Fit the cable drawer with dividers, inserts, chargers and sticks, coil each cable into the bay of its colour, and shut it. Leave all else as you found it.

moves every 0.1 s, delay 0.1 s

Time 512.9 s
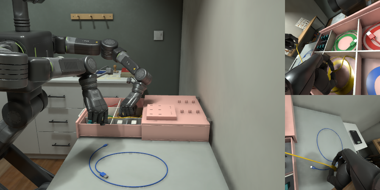C518 R454601473484597521560526424004t519533607i518559609m507545563r490543555l478542551e407535415 L481626537506600501576495565000t519464605i522444609m506455563r490457556l478458551e451548600

hold
hold
L500499501
hold
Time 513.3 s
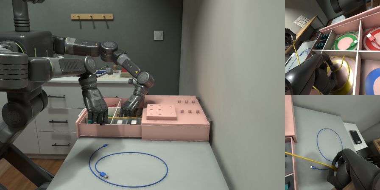C518 R454600474484597521560526424004t519533607i518559609m507545563r490543555l478542551e407535415 L481627537502600505575495565000t519464605i522444609m506455563r490457556l478458551e451549599

hold
hold
Lt501496499i499507495
Lt499500500i500501500
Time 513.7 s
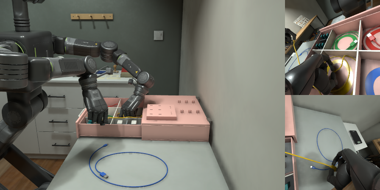C518 R454600474484597521560526424004t519533607i518559609m507545563r490543555l478542551e407535415 L481627537503600505575495565000t519464605i522444609m506455563r490457556l478458551e451549598

L499499501t500501500i500499500
Lt500502500i500498500
Lt501503501i501497500
Lt500503500i500496500m500500501
